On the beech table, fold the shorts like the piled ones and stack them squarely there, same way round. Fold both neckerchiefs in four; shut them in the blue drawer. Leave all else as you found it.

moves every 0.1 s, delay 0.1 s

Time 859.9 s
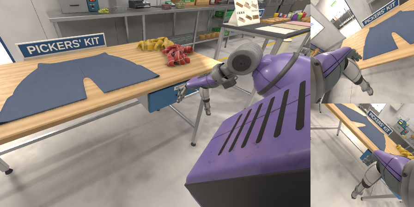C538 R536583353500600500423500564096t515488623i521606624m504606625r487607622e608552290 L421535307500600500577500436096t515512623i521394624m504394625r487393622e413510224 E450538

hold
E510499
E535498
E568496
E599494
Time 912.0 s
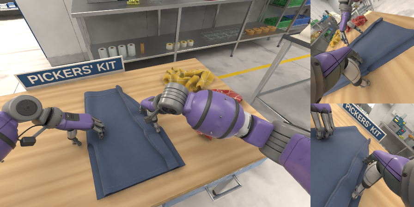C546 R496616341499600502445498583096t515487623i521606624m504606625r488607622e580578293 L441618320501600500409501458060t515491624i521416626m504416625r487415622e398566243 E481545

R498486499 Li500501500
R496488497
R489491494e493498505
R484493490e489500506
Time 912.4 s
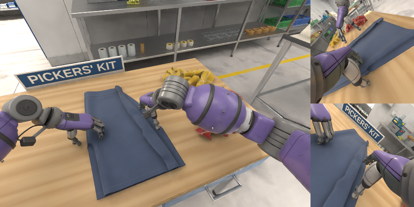C546 R495609340499600502445498583096t515487623i521606624m504606625r488607622e579576294 L441618320501600500409501458060t515491624i521416626m504416625r487415622e398566243 E481545

R480495486 Li500501499
R478496485
R478499485 Li500500499
R480502486
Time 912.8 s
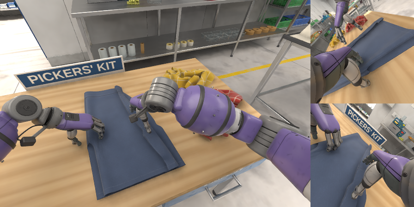C546 R486607335499600502445498583096t515487623i521606624m504606625r488607622e573577296 L441618320501600500409501458060t515491624i521416625m504416625r487415622e398566243 E481545

R480505486 Lm499498500
R480507486
R484510489 Li500500501
R488512492
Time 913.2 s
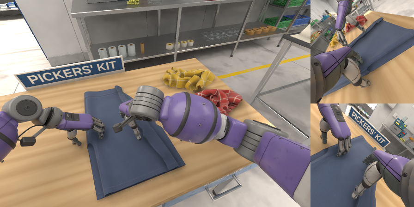C546 R478609329499600502445498583096t515487623i521606624m504606625r488607622e565581296 L441618320501600500409501458061t515491624i521416625m504415625r487415622e398566243 E481545

R494513496
R498514499
R501513500
R501510500 Lm500498501
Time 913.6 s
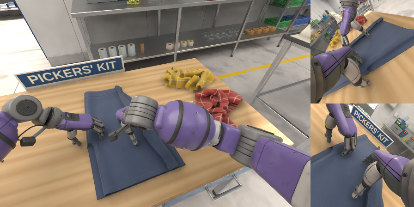C546 R476615327499600502445498583096t515487623i521606624m504606625r488607622e563583294 L441618320501600500409501458060t515491624i521416626m504415625r487415622e398566243 E481545

R501506501
hold
hold
hold
R502500501 Lm500499500
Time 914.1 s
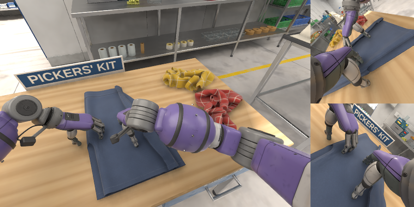C546 R476617327499600502445498583096t515487623i521606624m504606625r488607622e563584293 L441618320501600500409501458060t515491624i521416626m504415625r487415622e398566243 E481545

R505500503
R508500505
R510500507 Li499500499
R513500509
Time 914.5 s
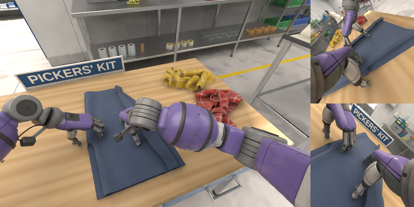C546 R479617329499600502445498583096t515487623i521606624m504606625r488607622e565584293 L441618320501600500409501458060t515491624i521416626m504415625r487415622e398566243 E481545

R514500510e515493502
R515501510
R515500511
R516500511 Li500500501
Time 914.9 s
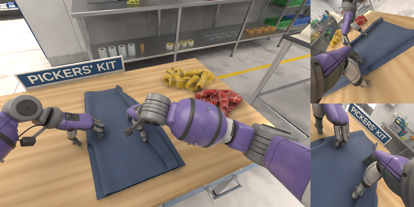C546 R485617333499600502445498583096t515487623i521606624m504606625r488607622e571581294 L441618320501600500409501458060t515491624i520416625m504416625r487415622e398566243 E481545

R516500511
R515501510 Li501500501
R515501510
R515500510 Lm500499501
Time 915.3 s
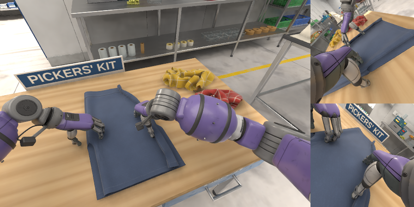C546 R491617337499600502445498583096t515487623i521606624m504606625r488607622e576579293 L441618320501600500409501458060t515491624i521416626m504416625r487415622e398566243 E481545

R516500510
R516500510
R516500510
R515500510
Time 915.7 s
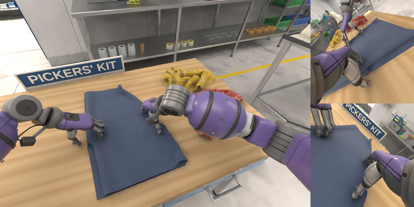C546 R498617341499600502445498583096t515487623i521606624m504606625r488607622e581577292 L441618320501600500409501458060t515491624i521416626m504416625r487415622e398566243 E481545

R515501510 Li500500499
R514500509
R512500508
R509500506
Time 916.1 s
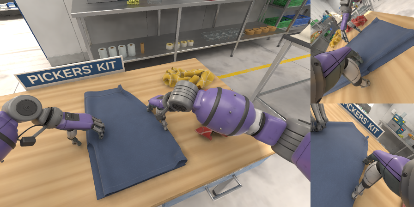C546 R504617345499600502445498583096t515487623i521606624m504606625r488607622e585575292 L441618320501600500409501458060t515491624i521416625m504416625r487415622e398566243 E481545

R506500504
R503500503 Lm500498500
hold
Li500500501
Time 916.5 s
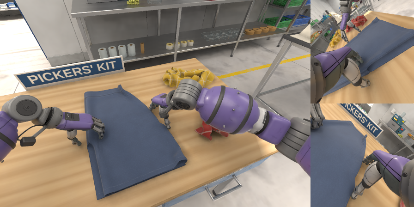C546 R506617347499600502445498583096t515487623i521606624m504606625r488607622e587573291 L441618320501600500409501458060t515491624i521416625m504416625r487415622e398566243 E481545

hold
Rt500503501i500498501m500496500r500497500 L499501500t500502500i500497501m500496501r500497500
R500498500t500505501i500495501m500494500r500495500 L500494500500498501500t500508500i500490500m500489500r500491500
R500496500m500494500 L500486500500495501500t500513500i500483499m500482500r500487500
R500493500t500504501i500496501r500496500e502494503 L500480500499492501500t500512500i500485499m500483499r500488500
R499492499t500516503i500492502m500495501r500493500 L500479500499489501500i500494500m500494500
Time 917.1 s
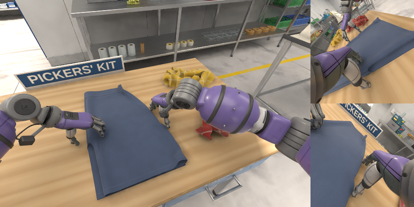C546 R506616347499600502445498583094t515492624i521601625m504601625r488602622e587573291 L441615320500600501410500455078t515498624i521405626m504405626r487407622e397565242 E481545

R499491499t500502500i500499500m500499500r500499500 L500484500500487501500i500501500m500502500
R499490499499500499500r500501500 L501491500500485500500
R499489500m500502500 L502495500500483500500
R498490499 L503495501500482500500
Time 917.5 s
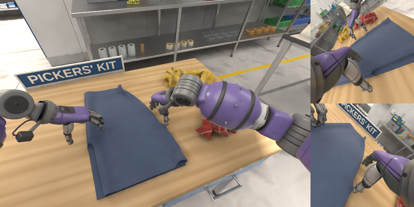C546 R506613346500600501445499583083t515499625i521597626m504598625r488598622e587571293 L441609320499600500418499442091t515506624i521400626m504399625r487400622e395562239 E481545

R497493498499500500500t500499500 L503496501500482500500
R497494498499501500500 L503497501500482500500
R495495498500503500500 L504497502501482500500
R493495496500504500500 L504498502501482500500
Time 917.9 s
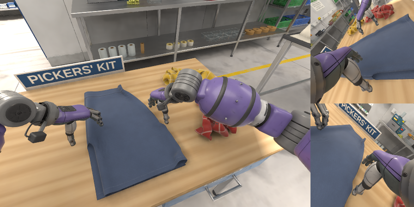C546 R505609346500600500445500584090t515494624i521599625m504600625r488600622e586570294 L442607321499600499439499421090t515506624i521400625m504400625r487400622e394562237 E481545

R491496494500504500500 L505498502500482500500
R490497494500504500500 L505499502500483500500
R490498494500504500500 L505499502500482500500e503503504
R490498495500503500500 L504500501500482500500
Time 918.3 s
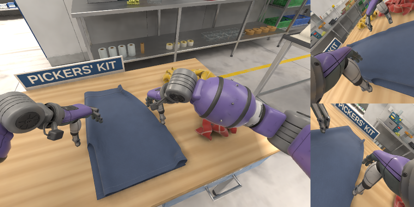C546 R501607344500600500450500587090t515494624i521599625m504600625r488600622e583572295 L444606322499600500461500408090t515506624i521400625m504400625r487400622e395564237 E481545

R492500495500503500500 L504500501500482500500
R493501496500503500500 L504501502500482500500
R494504496500503500500 L505505502501482500500
R494506497500503500500 L505508501501482500500
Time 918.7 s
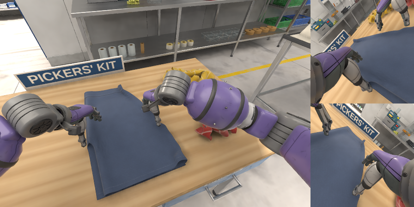C546 R498607342500600500454500589090t515494624i521599625m504600625r488600622e580574296 L446606322499600500487500401090t515506624i521400625m504400625r487400622e397566239 E481545

R495509497500503500500 L504511501500483500500
R496511497 L504512501500484500500
R496510497501502500500 L503512501500486500500
R497508498 L503511501500488500500
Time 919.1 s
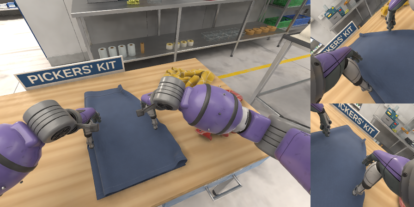C546 R496610340500600500458500591090t515494624i521599625m504600625r488600622e577576295 L448610323499600500512500401090t515506624i521400625m504400625r487400622e402572241 E481545

R498507499500501500500 L502508501501491501500
R499506500500501500500 L502506500501494501500
R499504500 L501504500500497500500
hold
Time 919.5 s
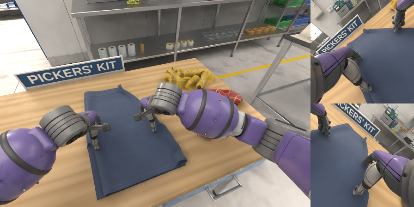C546 R495613340500600501460499591090t515494624i521599625m504600625r488600622e576578294 L449614323499600501526501403090t515506624i521400625m504400625r487400622e405575242 E481545

hold
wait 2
R500502500 L500502500
R500504500 L500503500
R500505500 L500504500
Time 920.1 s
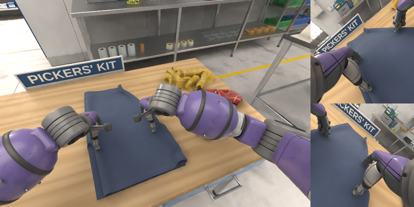C546 R495614340500600501460499592090t515494624i521599625m504600625r488600622e576578294 L449614323499600501527501404090t515506624i521400625m504400625r487400622e406576243 E481545

R500504500 L500504500
R500503500 L500504500
R500504500 L500504500
R500504500 L500504500
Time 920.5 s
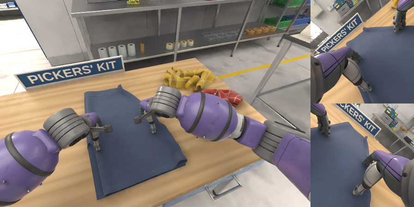C546 R495616340500600501460499592090t515494624i521599625m504600625r488600622e576579293 L449616323499600501527501404090t515506624i521400625m504400625r487400622e406576242 E481545

R500504500 L500504500
R500504500 L500504500
R500504499 L500504500
R500504499 L500505500
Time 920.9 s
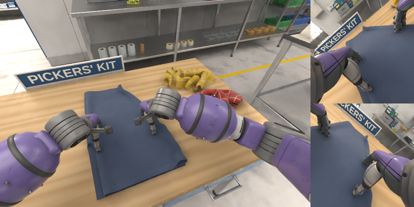C546 R495617340500600501460499592090t515494624i521599625m504600625r488600622e576579293 L449617323499600501527501404090t515506624i521400625m504400625r487400622e406577242 E481545

R500505500
R500505500
R500505500m500499500 L500504500
hold
R500504500
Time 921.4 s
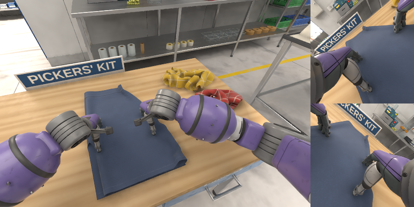C546 R494618340500600501460499592090t514494624i521599625m504600625r488600622e576580293 L449618324499600501527501404091t515506624i521401625m504401625r487400622e406577242 E481545

Rt501500500
Lt500499500
L500504499
hold
Lt500499501
Rt502501501i501500500 Li500501501
Lt500499501m501501501
Rt501506500i500495500m500494500r500496500 Lt500497500i500505500m500506500r500505500
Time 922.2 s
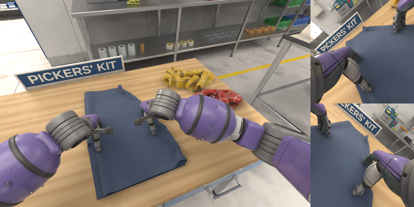C546 R494618340500600501460499592090t515494624i521599625m504599625r488600622e576580293 L449618324499600501527501404090t515505625i521401626m504400625r487400622e406577242 E481545

Rt500504500 Li500503499m500505500
R500505499i500495500r500496500 Li500503499m500505500
Rt501506500i500495500m500494500r500496500 Lt500496500i500505500m500505500r500505500
Ri500495500r500495500 Lt500495500i500507500
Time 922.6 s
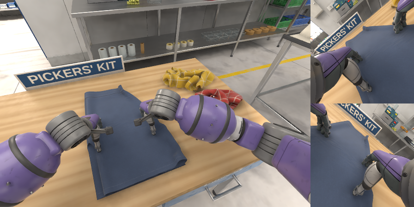C546 R494618340500600501460499592086t514495624i521595625m504596625r488596622e576580293 L449618324499600501527501404087t515505624i521404625m504403625r487405622e406577242 E481545

Rt501507500i500494500m500494500 L499505500t500494500i500507500m500506500r500505500
Rt501508501i500494500m500494501r500495500 Lt500494500i500506500m500506500r500505500
R501505500t500508501i500494501r500495500 Lt501493501i500507501r500505500
Ri500494500m500495500r500495500 Lt501492501i500507501m500505501r500505500
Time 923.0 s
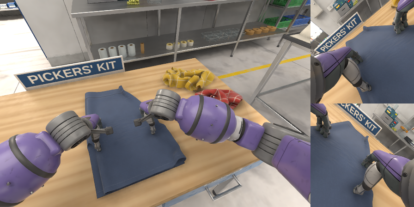C546 R494618340500600501460499591076t515499624i521590625m504590625r488589622e576580293 L449618324499600501526501404078t514503624i521411625m504408625r487411622e406577242 E481545

Ri500495500m500495500r500495500 Lm500506501r500505500
Rt501507500m500495500r500495500 Lr500505500
Ri500495500m500495500r500495500 Lt500494500m500505500r500505500
Ri500494500m500495500r500495500 Lt500494500i500504500m500505500r500505500
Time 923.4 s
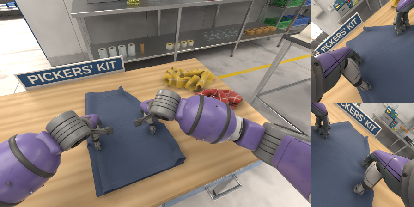C546 R494618340500600501460499592070t515501624i521586625m504586625r488583622e576580293 L449618324499600501526502404072t515500624i521414626m504412625r487417622e406577242 E481545

Rt500508500m500495500r500495500 Lt500493500m500505500r500505500
Ri500495500m500495500r500495500 Lt500493500i500504499m500505500r500505500
Rt500508500i500495500m500495500r500495500 Lt501492501i500504500m500505500r500505500
Rt500508500i500495500m500495500r500495500 Lt501492501i500505500m500505500r500505500
